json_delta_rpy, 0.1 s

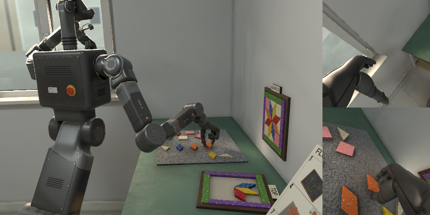R 308 -541 32, 0 0 -100, 81 -59 0, 19, tips 15 22 124, 15 69 125, 7 44 71, -9 41 63, -22 39 57. L 387 199 478, 0 0 -100, -100 0 0, 96, tips 15 12 123, 21 -106 124, 4 -106 125, -13 -107 122, -28 -104 102. Base. Camera -929 -822 527, 89 39 -23, 39 -92 -4

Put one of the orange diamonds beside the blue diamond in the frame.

{"right": {"position": {"x": -14.1, "y": -8.0, "z": 7.0}, "rotation": {"roll": 0.0, "pitch": 0.0, "yaw": -1.6}, "grip": 0.16}}
